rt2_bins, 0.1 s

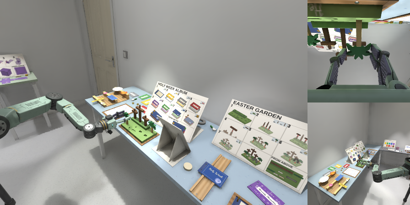R 843 -132 895, 100 -1 0, 1 100 -1, 64. Base. Camera 391 -865 1439, 62 63 -46, 72 -69 2

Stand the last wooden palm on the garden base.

0 128 128 127 128 128 128 138 128 128 128
